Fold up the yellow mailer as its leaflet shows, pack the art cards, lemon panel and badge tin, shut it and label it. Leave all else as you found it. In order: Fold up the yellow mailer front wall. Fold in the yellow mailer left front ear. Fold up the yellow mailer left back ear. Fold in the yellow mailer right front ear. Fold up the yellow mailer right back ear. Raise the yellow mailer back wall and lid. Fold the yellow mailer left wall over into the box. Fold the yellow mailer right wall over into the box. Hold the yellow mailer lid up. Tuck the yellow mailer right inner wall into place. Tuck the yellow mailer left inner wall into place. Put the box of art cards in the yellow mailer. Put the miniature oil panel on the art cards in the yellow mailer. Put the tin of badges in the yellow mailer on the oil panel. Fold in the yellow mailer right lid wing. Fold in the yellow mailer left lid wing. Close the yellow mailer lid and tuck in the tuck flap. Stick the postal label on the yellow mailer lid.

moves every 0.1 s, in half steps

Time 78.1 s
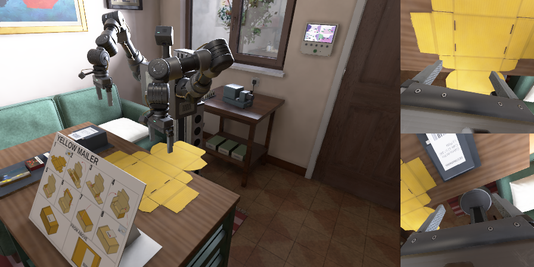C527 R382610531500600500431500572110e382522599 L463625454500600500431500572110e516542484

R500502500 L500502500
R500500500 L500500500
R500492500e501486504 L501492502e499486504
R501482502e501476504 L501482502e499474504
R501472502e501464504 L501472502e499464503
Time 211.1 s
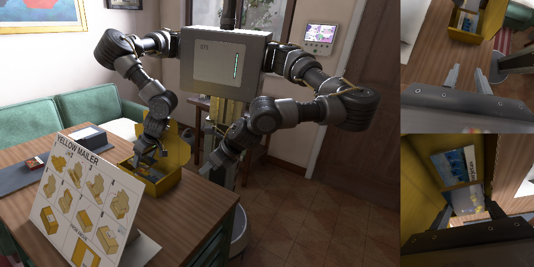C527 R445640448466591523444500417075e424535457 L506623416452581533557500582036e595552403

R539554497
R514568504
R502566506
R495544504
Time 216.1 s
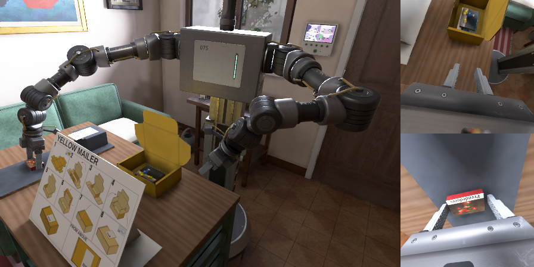C527 R325656459487598484577500436088e370558514 L506623416452581533557500582036e595553403

R498506501500500500497
hold
R498504501500500500497
hold
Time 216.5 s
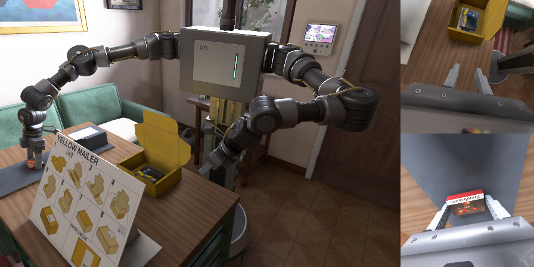C527 R325656459487598484577500436082e370558514 L506623416452581533557500582036e595553403

R498506501500500500497
hold
R497506499499500498497
hold
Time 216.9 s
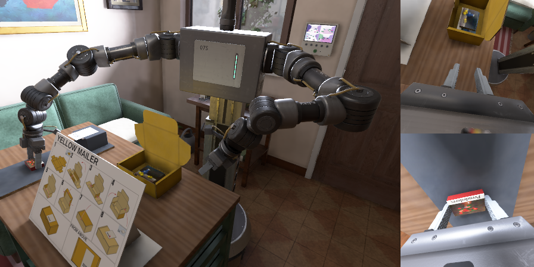C527 R325656459487598484577500436076e370558514 L506623416452581533557500582036e595553403

R498506501500500500497
hold
hold
R498500501
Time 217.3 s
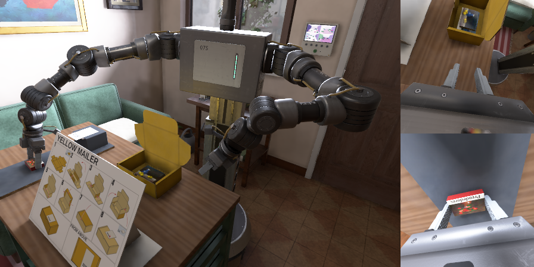C527 R325656459486598484577500436075e370558514 L506623416452581533557500582036e595553403

R498478501
R497458499
R497466499499500498500
R500488500
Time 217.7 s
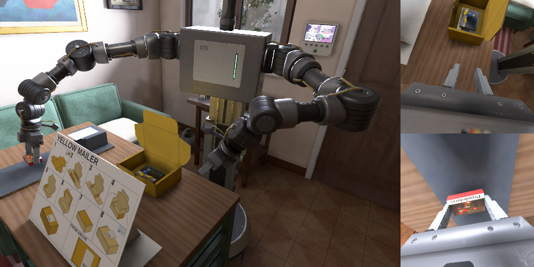C527 R325650459486598484577500436075e368553516 L506623416452581533557500582036e595553403

hold
R497506499
hold
hold
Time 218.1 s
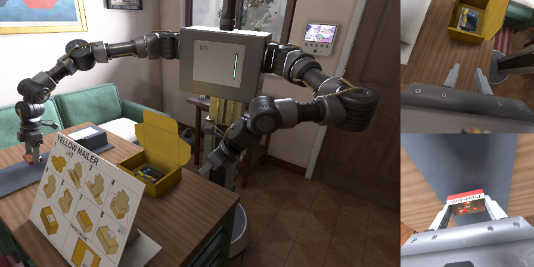C527 R325649459487598484577500437075e368553516 L506623416452581533557500582036e595553403

R546500505500520500500
R593494510500540500500
R612486512500548500500
R612484512499550498500
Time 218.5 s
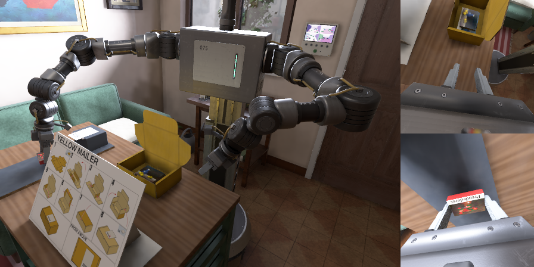C527 R341647460483598488560500420075e365549525 L506623416452581533557500582036e595553403

R612488512499548498500
R612490512500548500500
R613490513502550499500
R613490513501550497500
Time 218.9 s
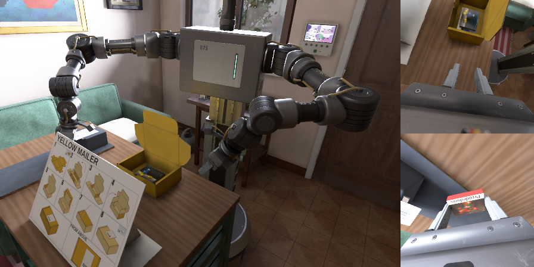C527 R362644462480598493533500406075e365548525 L506623416452581533557500582036e595553403

R613490513499548498500e531490396
R615490513499548498500e542470373
R613490513501548497500e555452354
R611490514502550499500e562460351
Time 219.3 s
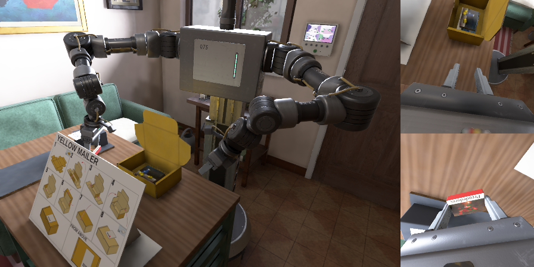C527 R387641464479598499498499400075e369544512 L506623416452581533557500582036e595553403

R610490510502550499500e575464351 Le527498505
R609492504502548499500e589470348
R605496486502536499500e598478351
R603500466501524497500e615472351 Le530510508
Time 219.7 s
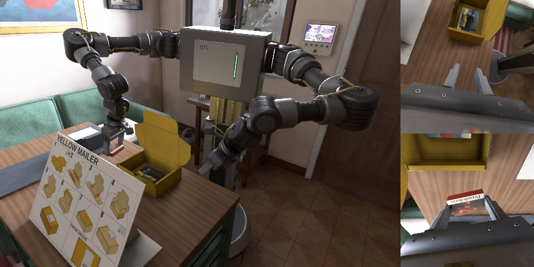C527 R410638465480598507463499407075e379539492 L506623416452581533557500582036e595552403

R600504454501518497500e628476358
R598504447502518499500
R600504446500518500500
R595508452500518500500e632500399
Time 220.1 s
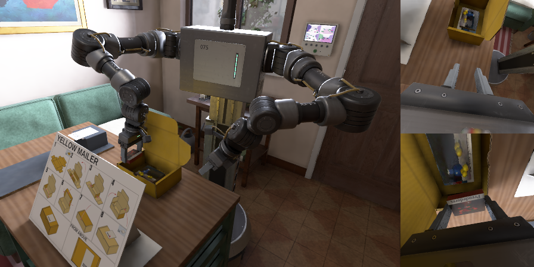C527 R435638452482598511449500414075e397538473 L506623415452581533557500583036e595553403

R579518466500512500500e626498413
R560532479500508500500e612512431
R537552491e590536449
R515560501
